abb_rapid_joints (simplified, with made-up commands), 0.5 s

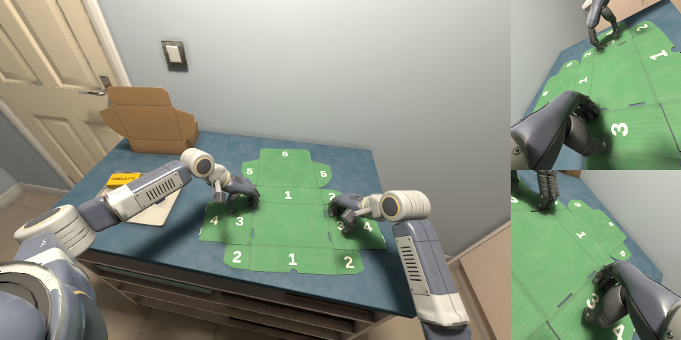R joints 40 32 -51 93 35 -79 -9, 519 -156 879, -6 3 -100, 88 47 -4, 50, tips 15 15 124, 21 79 125, 4 79 125, -12 80 122, -27 82 109. L joints 50 62 -88 85 80 -59 -26, 508 142 879, -8 0 -100, -56 83 5, 48, tips 15 -15 124, 21 -79 126, 4 -76 125, -12 -80 122, -27 -82 109. Torso joints 601. Base. Head 12 45. Camera 109 17 1465, 69 15 -71, 21 -98 0
T_ROB_R: MoveAbsJ [39.9,31.6,-50.8,93.3,35.2,-78.7,-9.3], v10, fine, tool0;
T_ROB_R: g_MoveTo 49.7;
T_ROB_R: Set_thumb [15.2,14.6,124.2];
T_ROB_R: Set_index [20.9,79.3,125.3];
T_ROB_R: Set_middle [3.9,79.2,125.0];
T_ROB_R: Set_ring [-12.4,79.7,121.7];
T_ROB_R: Set_little [-27.4,81.6,109.0];
T_ROB_L: MoveAbsJ [50.2,62.4,-87.7,84.9,79.7,-59.4,-25.5], v10, fine, tool0;
T_ROB_L: g_MoveTo 47.5;
T_ROB_L: Set_thumb [15.2,-14.9,124.4];
T_ROB_L: Set_index [21.0,-79.1,125.6];
T_ROB_L: Set_middle [4.4,-75.8,124.7];
T_ROB_L: Set_ring [-12.4,-79.8,121.6];
T_ROB_L: Set_little [-27.1,-81.9,109.0];
Set_torso [600.9];
Set_base [0.0,0.0,0.0];
Set_head [12.1,44.9];

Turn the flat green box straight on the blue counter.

T_ROB_R: MoveAbsJ [42.3,26.4,-54.1,99.4,28.4,-81.2,-1.5], v60, fine, tool0;
T_ROB_R: g_MoveTo 49.1;
T_ROB_R: Set_thumb [15.4,15.0,124.3];
T_ROB_R: Set_index [20.8,78.6,124.5];
T_ROB_R: Set_middle [4.6,78.4,126.4];
T_ROB_R: Set_ring [-12.4,79.9,121.7];
T_ROB_R: Set_little [-27.5,82.0,109.0];
T_ROB_L: MoveAbsJ [47.9,63.1,-86.1,79.1,84.8,-62.6,-35.6], v50, fine, tool0;
T_ROB_L: g_MoveTo 52.3;
T_ROB_L: Set_thumb [15.2,-14.9,124.3];
T_ROB_L: Set_index [20.9,-78.7,125.6];
T_ROB_L: Set_middle [2.7,-86.1,127.9];
T_ROB_L: Set_ring [-12.4,-79.6,121.6];
T_ROB_L: Set_little [-27.2,-82.0,109.0];
